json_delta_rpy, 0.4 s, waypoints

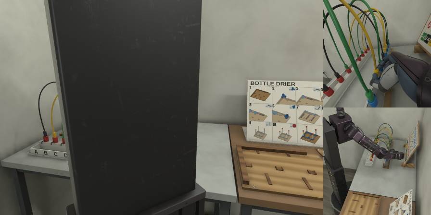R 455 -168 97, -51 64 -58, 75 65 6, 3, tips 16 28 90, 15 49 91, 6 38 53, -9 36 46, -19 35 42. Base. Camera -447 138 420, 83 -48 -27, -50 -86 -1

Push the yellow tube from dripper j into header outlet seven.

{"arm": {"position": {"x": -1.4, "y": -0.3, "z": -3.4}, "rotation": {"roll": -0.3, "pitch": 0.2, "yaw": 0.0}, "grip": 0.00, "thumb": {"thumb_x": -0.3, "thumb_y": 11.6, "thumb_z": -5.6}, "index": {"index_x": 2.2, "index_y": -11.5, "index_z": -6.4}, "middle": {"middle_x": 0.0, "middle_y": 0.0, "middle_z": -0.1}, "ring": {"ring_x": -0.3, "ring_y": -0.7, "ring_z": 0.6}, "little": {"little_x": 0.8, "little_y": -0.8, "little_z": 0.7}}, "base": {"forward": 0.1, "left": 0.1, "turn_left": 0.0}}
